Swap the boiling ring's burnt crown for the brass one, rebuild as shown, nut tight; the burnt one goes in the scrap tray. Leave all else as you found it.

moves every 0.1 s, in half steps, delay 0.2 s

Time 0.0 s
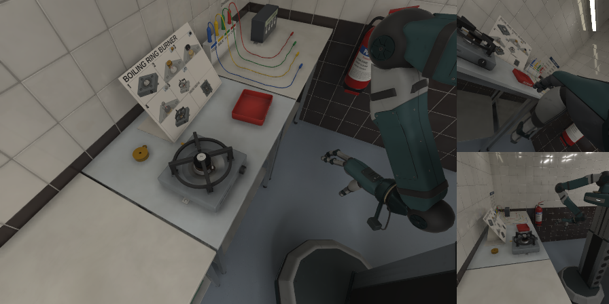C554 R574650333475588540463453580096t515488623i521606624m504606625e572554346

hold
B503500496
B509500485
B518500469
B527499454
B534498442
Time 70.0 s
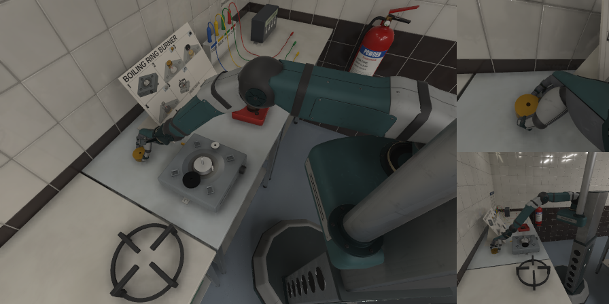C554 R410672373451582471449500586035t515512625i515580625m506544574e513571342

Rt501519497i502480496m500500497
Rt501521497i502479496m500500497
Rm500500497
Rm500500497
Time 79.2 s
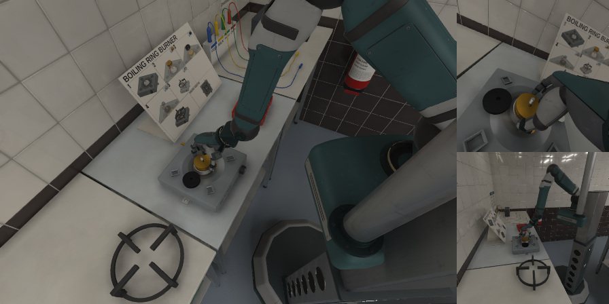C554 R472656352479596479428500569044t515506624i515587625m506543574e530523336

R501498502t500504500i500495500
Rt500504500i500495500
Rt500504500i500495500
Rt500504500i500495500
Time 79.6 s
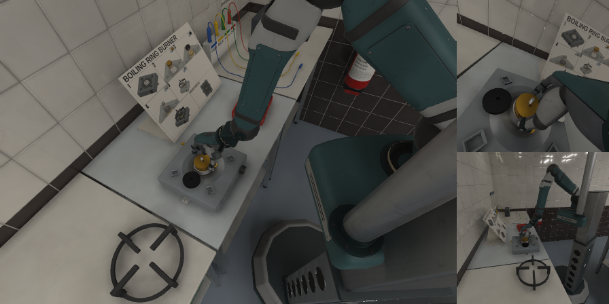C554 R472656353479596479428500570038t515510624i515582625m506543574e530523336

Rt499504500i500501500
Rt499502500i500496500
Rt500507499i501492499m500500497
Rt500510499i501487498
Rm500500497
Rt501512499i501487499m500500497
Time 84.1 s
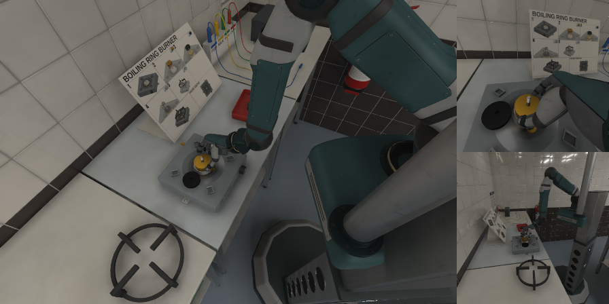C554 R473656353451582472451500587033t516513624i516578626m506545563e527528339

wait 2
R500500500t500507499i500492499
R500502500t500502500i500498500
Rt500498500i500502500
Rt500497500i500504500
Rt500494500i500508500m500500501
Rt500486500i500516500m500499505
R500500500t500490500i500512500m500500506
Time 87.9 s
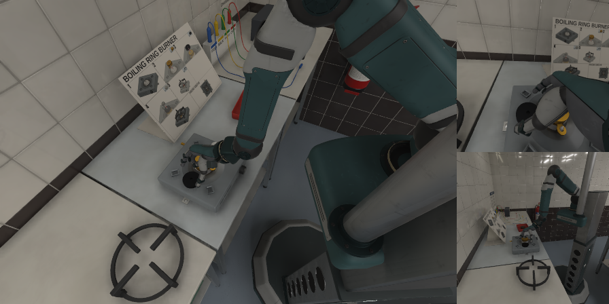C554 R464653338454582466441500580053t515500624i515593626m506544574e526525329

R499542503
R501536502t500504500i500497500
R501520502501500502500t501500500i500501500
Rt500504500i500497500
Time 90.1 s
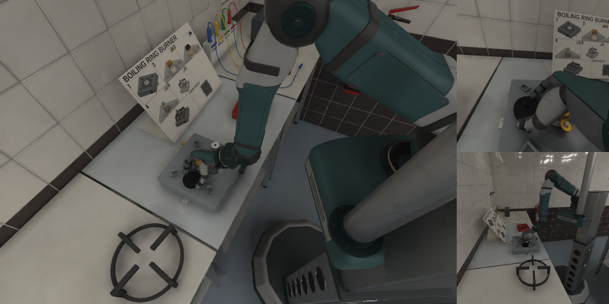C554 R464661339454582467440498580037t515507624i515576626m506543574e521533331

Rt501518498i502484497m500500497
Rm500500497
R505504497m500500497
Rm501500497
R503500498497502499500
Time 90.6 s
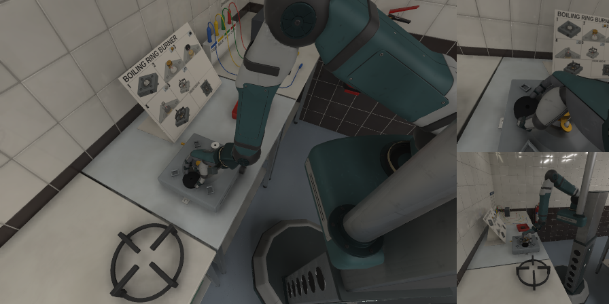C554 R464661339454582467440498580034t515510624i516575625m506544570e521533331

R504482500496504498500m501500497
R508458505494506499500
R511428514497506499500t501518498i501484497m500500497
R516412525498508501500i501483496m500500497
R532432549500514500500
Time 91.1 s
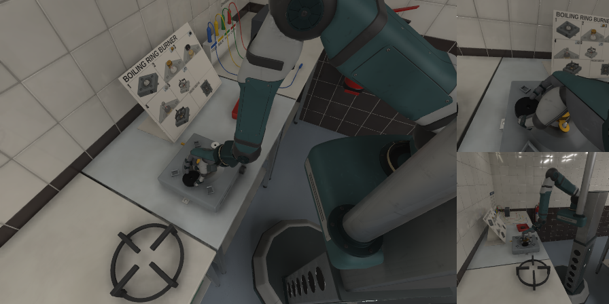C554 R464657339454582466442501581029t515514624i516572625m507544567e524529331

R545466566500518500500
R537500557500514500500t500516498m500501498
R522518534500508500500
R510516515500504500500
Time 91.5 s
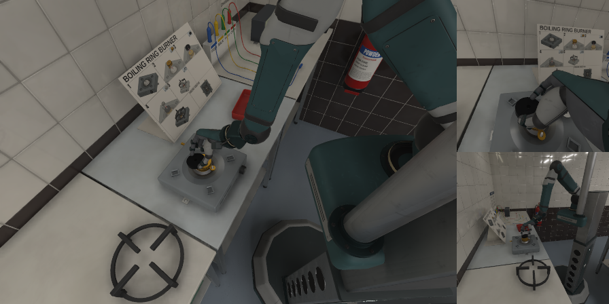C554 R470644349451582470449501586029t516514624i514572625m507544564e534517333

hold
hold
hold
R500500500
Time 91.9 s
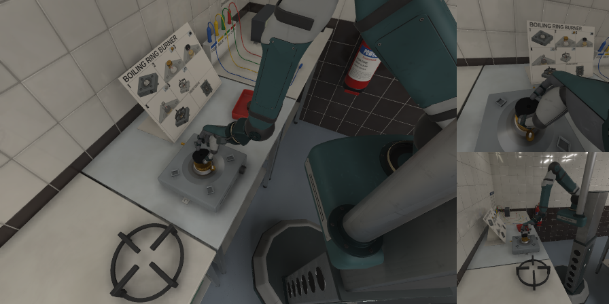C554 R473646353450582472453501588029t516514624i514572625m507545563e534519336

R497502499502498499500
R493506497503496501500
R494508499t499516498i503482496
R497510499
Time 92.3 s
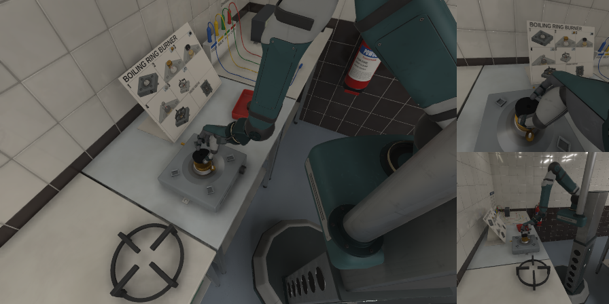C554 R473646353450582472452501588029t516514624i514572625m507545562e533519336

R500510500500500500500
R498512501
R498512501
R498510501
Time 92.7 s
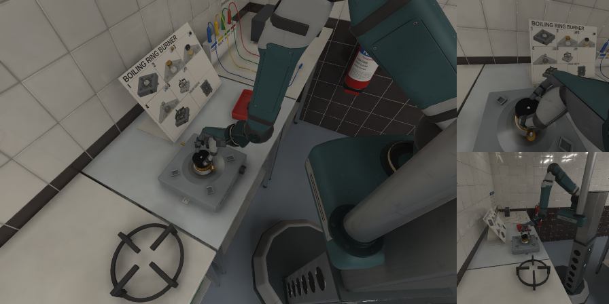C554 R472649353450582472451500587030t515513624i515571626m507545562e532521336

R498510501
R498512501
R498512501
R500514500
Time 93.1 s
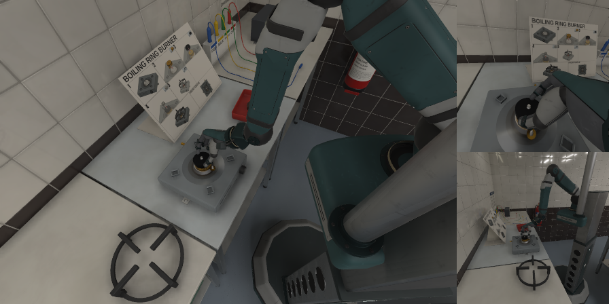C554 R472651353450582472451500587030t514513624i515571626m507545562e530523337

R500500500
R500498500i501485496
Rt501519497
hold
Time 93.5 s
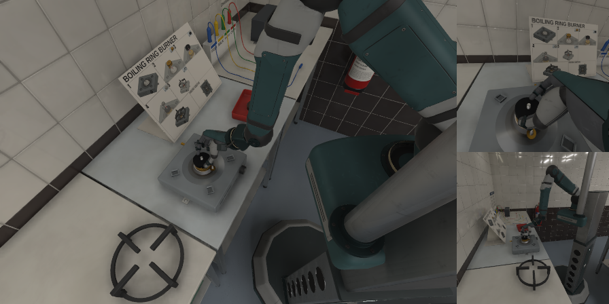C554 R472652353450582472451499587030t514512624i516570626m507545562e530524337

hold
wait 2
R498504501
R498510501
R498514501
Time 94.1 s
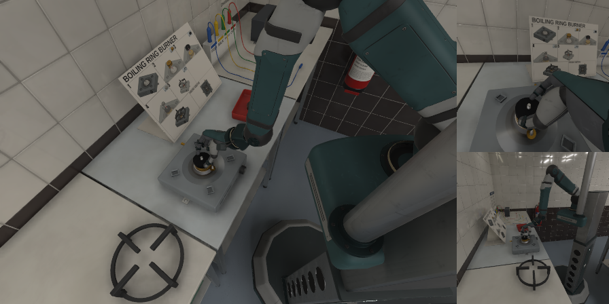C554 R472652353450582472451500587030t514513624i515571625m507545562e530524337

R498500501500500500500
R500498500499500498500
hold
hold
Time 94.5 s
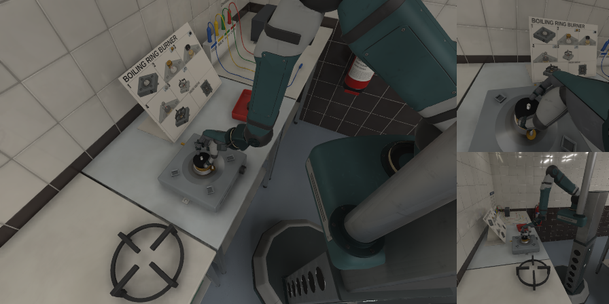C554 R472652353449582473451499587031t514512624i515570625m507545562e530524338

Rt502519498
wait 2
R500502500
R498502501499500498500
R497502499
hold
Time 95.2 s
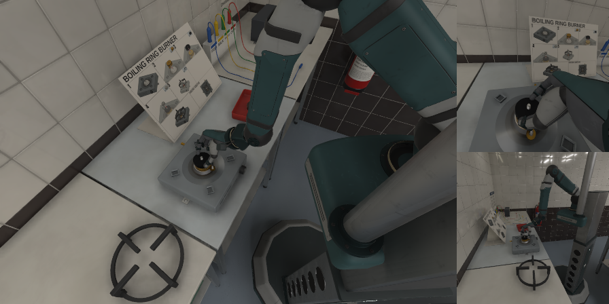C554 R472652353450582473451499587031t514512624i515570625m507545562e530524337

R499504498
R501504497
hold
R502504499
R501506502497502499500
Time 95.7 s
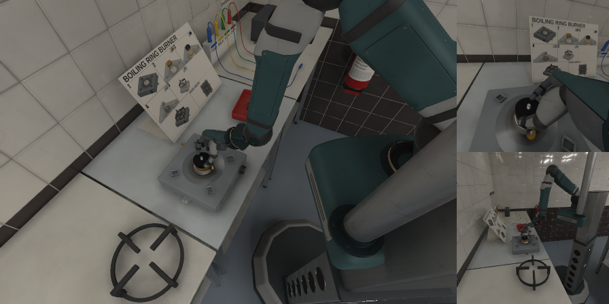C554 R472652353450582472451500587031t514512624i515570625m507545562e530524337

hold
R498506501
R497506499499500498500
R497506499
hold
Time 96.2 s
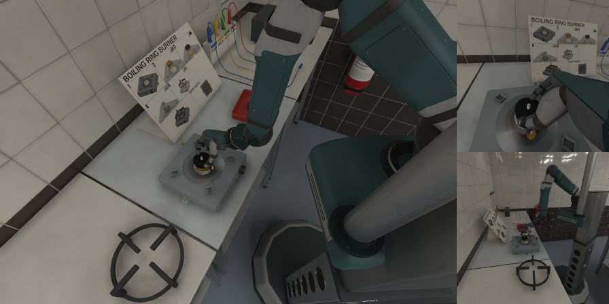C554 R472652353449582472452500588031t514512624i516570625m507545562e530524338

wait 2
R497512499
R496516498
R496518498498500497500t503520498i502487497
R498500501500500500500
R497500499499500498500t501520498i501486497
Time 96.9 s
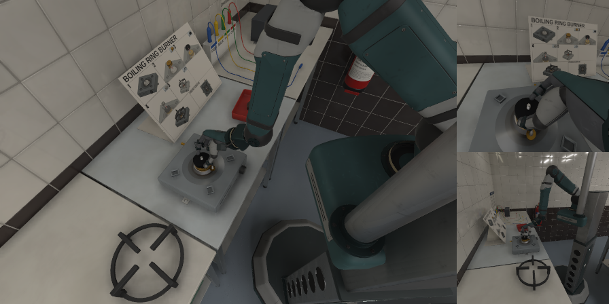C554 R472652353449582473452499588031t514511624i516569625m507545562e529525338

hold
hold
hold
hold
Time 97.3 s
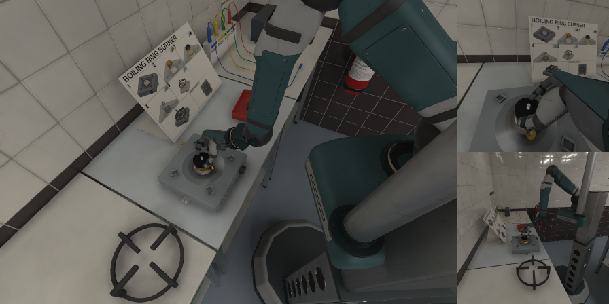C554 R472652353450582472452500587031t514511625i516569625m507545562e530524338

R497502499499500498500
R496504500498500497500
hold
R497504499
R499506498
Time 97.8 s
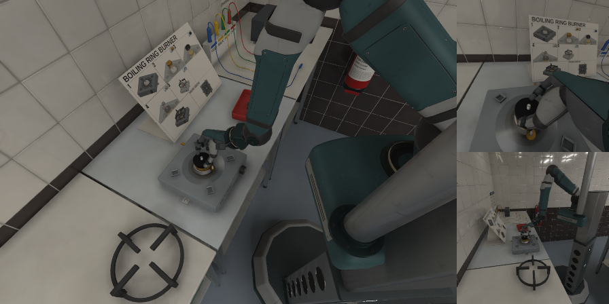C554 R472652353450582472451501587031t514511625i516569625m507545562e530524337

hold
hold
R500506500
hold
R498506501
hold
R496508500
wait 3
R496512498
R498516497497500499500
R498520497
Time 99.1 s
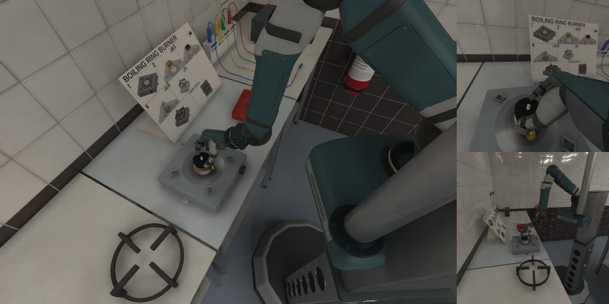C554 R472652353450582472452500587031t514510625i516569625m507545562e530524338

hold
R497500502499500498500
hold
hold
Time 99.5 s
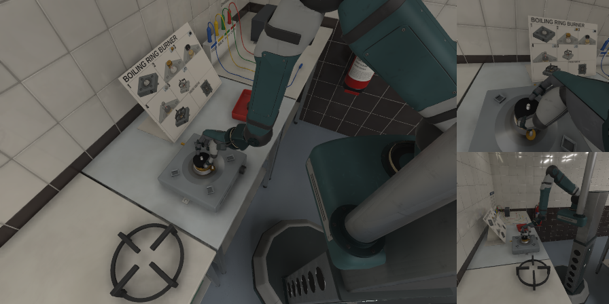C554 R472652353449582473452499588032t514510625i517568625m507545562e529525338

R497502499
hold
hold
R496502500498500497500
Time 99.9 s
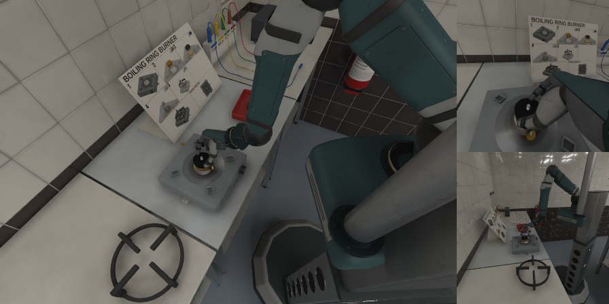C554 R472652353450582472452500588032t514510625i516568625m507545562e530524338

R496504500
hold
hold
R497506499
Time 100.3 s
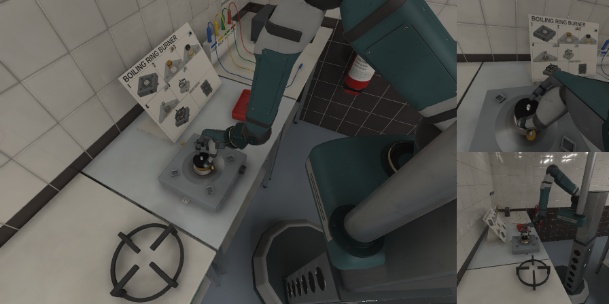C554 R472652353451582472452501588032t514510625i516568625m507545562e530524337

R499506498
hold
R498506501
hold
R497508502
hold
R496508500
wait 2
R496510500
R496514498498500501500
R497518495
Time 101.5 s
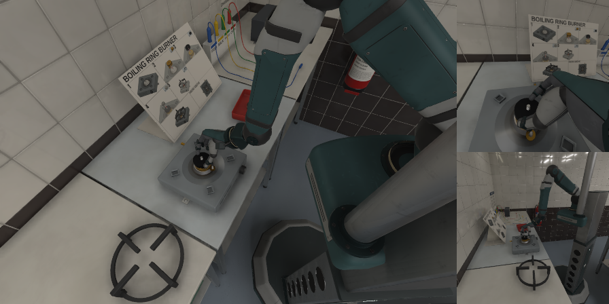C554 R472652354450582472452500588032t514510625i516568625m507545562e530524338

R497520495
hold
R497500502498500497500
hold
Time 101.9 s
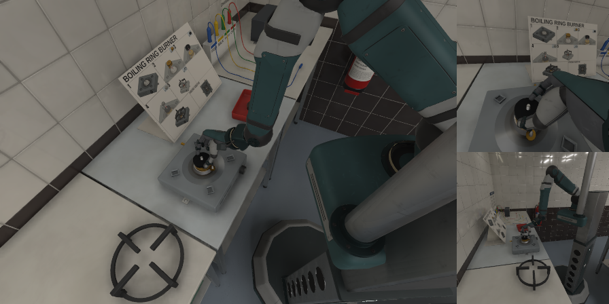C554 R472652354449581473452499588032t514510625i517568625m507545562e529525338

hold
hold
hold
hold
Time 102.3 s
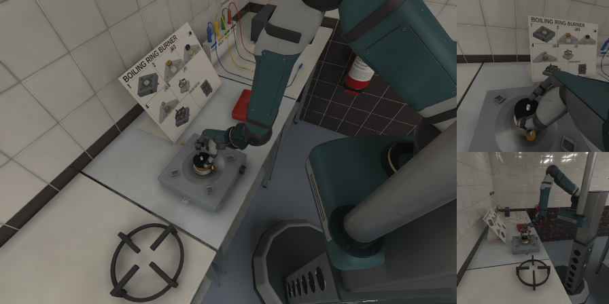C554 R472652354450582472452500588032t514510625i516568625m507545562e530524338

R495504503499500498500
R492506503
hold
R496506500
hold
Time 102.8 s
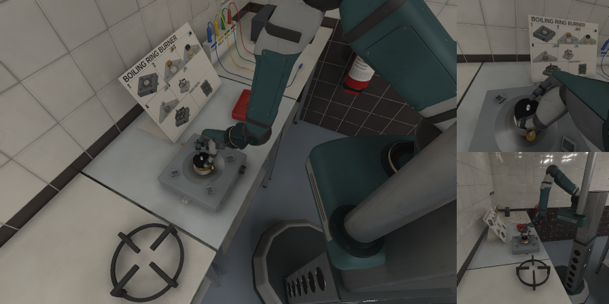C554 R472652354450582472452500588032t514509625i516568625m507545562e530524338

R497506499
R498508501
hold
R497508502
R495508503
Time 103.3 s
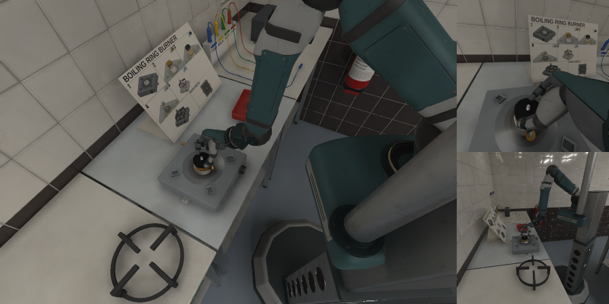C554 R472652354450582472452500588032t514509625i516568625m507545562e530524338

hold
R494508502
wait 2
R494512502
R494514499
R497518495
R497520495
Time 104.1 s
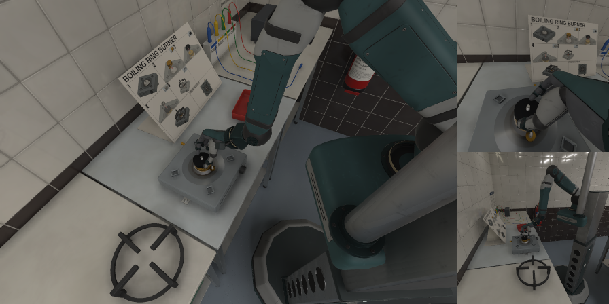C554 R472652354450582472452500588033t514508625i516567625m507545562e530524338

R497502502499500498500
R495502503
hold
hold
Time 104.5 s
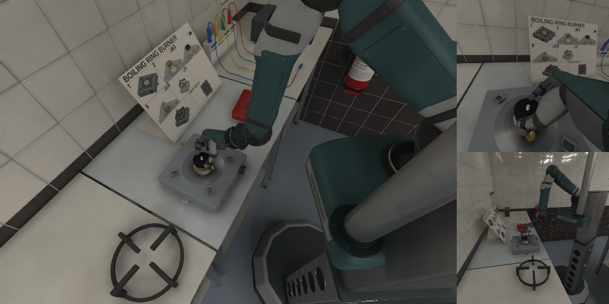C554 R472652354450582473452500588032t514509625i516567625m507545562e530524338

hold
hold
R493506504498502497500
R492506505
R492508503
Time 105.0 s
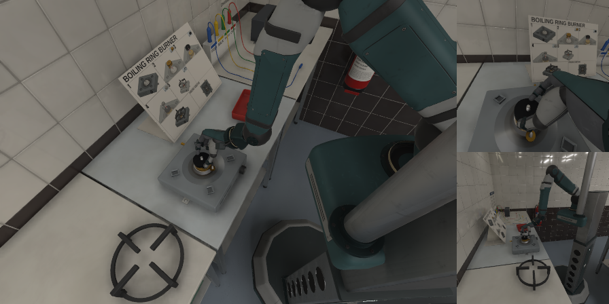C554 R472652354450582472452500588032t514509625i516567625m507545562e530524338

R493508500500500500500
hold
R496508500
R497508502
hold
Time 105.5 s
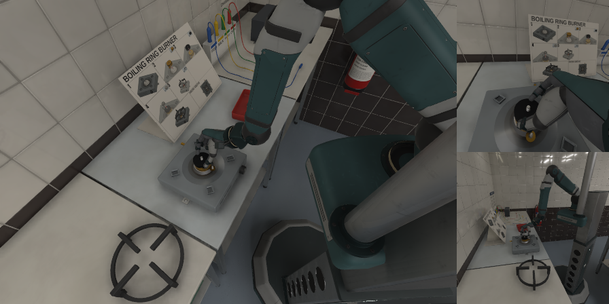C554 R471652354450582472452501588033t514508625i516566625m507545562e530524338

R495510503
hold
R493510504
R492510503
hold
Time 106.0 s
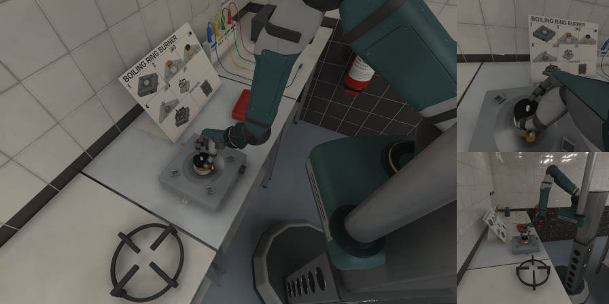C554 R471652354450582472452500588033t514507625i516566625m507545562e530524338

hold
R494512502
R496516498
R497518495498500501500
R497522492
hold
R497500502499500498500
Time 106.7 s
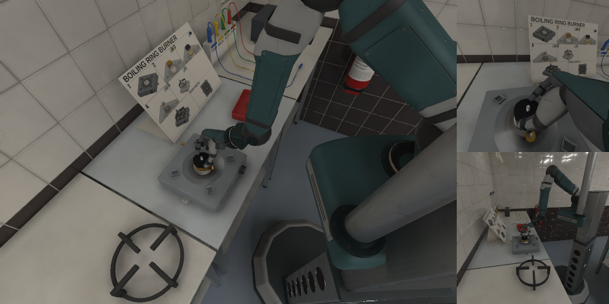C554 R471652354449582473452500588033t514507625i516566625m507545562e529525338

hold
hold
hold
hold
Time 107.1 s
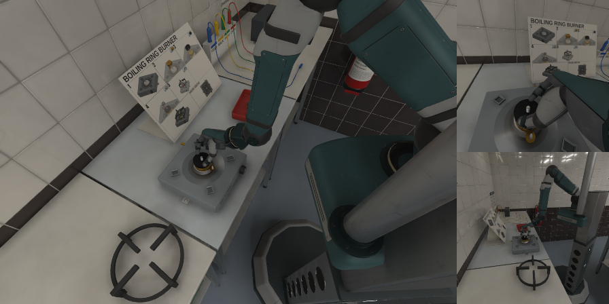C554 R471652354449582473452499588026t515514625i516565625m507545562e530524338

hold
R498506501
R497506502501500497500
hold
R497506499
